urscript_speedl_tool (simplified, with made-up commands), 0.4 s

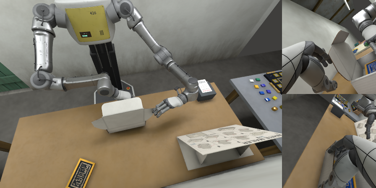R -98 813 467, 0 100 0, 100 0 5, 87, tips 10 -1 134, 25 103 135, 6 103 135, -11 104 131. L 100 720 345, -65 65 -39, 56 76 33, 48, tips 13 -19 134, 25 -83 136, 7 -83 135, -11 -83 131. Base. Camera 877, 0 83 55, 100 0 0

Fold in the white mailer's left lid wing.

right: speedl(in_tool([0.000, 0.000, 0.000, 0.00, 0.00, 0.00]), a=5)
right: rq_move(41)
right: set_thumb([0.000, 0.000, 0.000])
right: set_index([0.000, -0.003, 0.000])
right: set_middle([0.000, 0.000, 0.000])
right: set_ring([0.000, 0.000, 0.000])
left: speedl(in_tool([0.110, 0.028, 0.035, 0.00, 0.00, 0.00]), a=5)
left: rq_move(138)
left: set_thumb([0.000, 0.000, 0.000])
left: set_index([0.000, 0.000, 0.000])
left: set_middle([0.000, 0.000, 0.000])
left: set_ring([0.000, 0.000, 0.000])
set_base([0.000, 0.000, 0.000])
